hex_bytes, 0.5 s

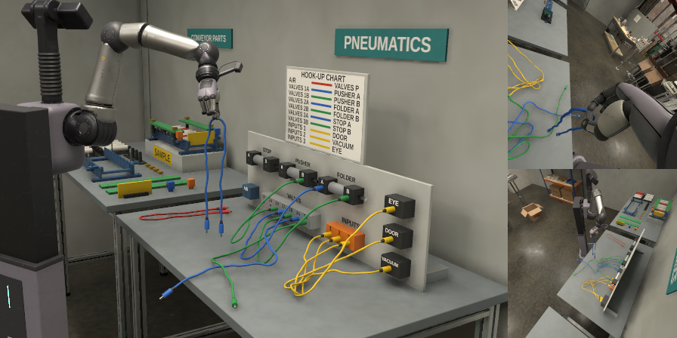R -100 236 1592, 20 98 1, -15 4 -99, 0, tips 14 31 91, 16 44 93, 6 38 52, -8 36 47. Base. Camera 1488, 0 23 97, 100 -1 0

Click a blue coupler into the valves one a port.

800800800800800800FF3800800800800800800800800800800800800800800800
